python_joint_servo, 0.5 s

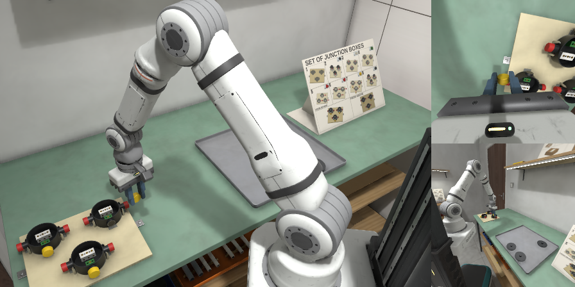R joints 26 36 114 -1 30 12, 496 -218 96, 0 -1 -100, 61 80 -1, 25. Torso joints 545. Base. Camera 189 457 824, 9 -79 -60, -99 -12 0
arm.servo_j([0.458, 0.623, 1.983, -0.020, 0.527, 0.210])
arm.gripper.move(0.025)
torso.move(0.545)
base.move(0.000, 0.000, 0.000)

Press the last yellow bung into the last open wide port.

arm.servo_j([0.299, 0.733, 1.892, -0.012, 0.509, 0.607])
arm.gripper.move(0.000)
